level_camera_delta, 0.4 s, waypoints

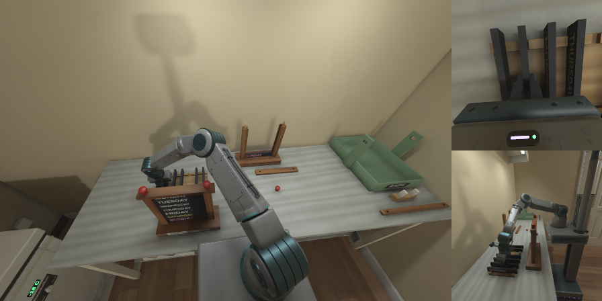R -354 763 492, -2 98 21, 99 0 11, 11. Base. Camera 800, 0 71 71, 100 0 0

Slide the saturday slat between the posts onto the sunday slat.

R500495500500500500489 B500500500
